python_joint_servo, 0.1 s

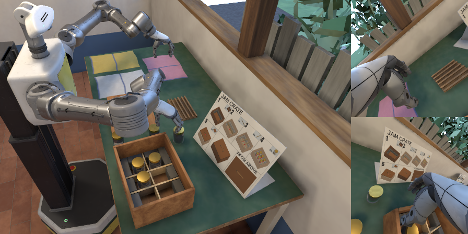R joints 96 62 -91 121 -117 84 -72, 547 -191 208, 0 -1 -100, 90 -43 0, 74, tips 11 6 134, 25 96 135, 6 96 135, -11 97 131. L joints 66 79 -56 132 60 -80 76, 598 290 293, 0 0 -100, -100 -10 0, 69, tips 12 -8 134, 25 -94 136, 6 -94 135, -11 -94 131. Torso joints 685. Base. Camera 405 -1022 1046, 15 72 -68, 98 -19 2
right.servo_j([1.678, 1.088, -1.593, 2.119, -2.043, 1.463, -1.253])
right.gripper.move(0.074)
right.move_thumb(0.011, 0.006, 0.134)
right.move_index(0.025, 0.096, 0.135)
right.move_middle(0.006, 0.096, 0.135)
right.move_ring(-0.011, 0.097, 0.131)
left.servo_j([1.143, 1.383, -0.983, 2.308, 1.049, -1.403, 1.330])
left.gripper.move(0.069)
left.move_thumb(0.012, -0.008, 0.134)
left.move_index(0.025, -0.094, 0.136)
left.move_middle(0.006, -0.094, 0.135)
left.move_ring(-0.011, -0.094, 0.131)
torso.move(0.685)
base.move(0.000, 0.000, 0.000)

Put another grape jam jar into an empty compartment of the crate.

right.servo_j([1.682, 0.986, -1.577, 2.016, -2.035, 1.472, -1.258])
right.gripper.move(0.075)
right.move_thumb(0.012, 0.005, 0.134)
right.move_middle(0.007, 0.096, 0.135)
left.servo_j([1.143, 1.384, -0.983, 2.308, 1.050, -1.402, 1.330])
left.move_thumb(0.012, -0.007, 0.134)
left.move_index(0.024, -0.094, 0.136)
left.move_ring(-0.011, -0.095, 0.131)
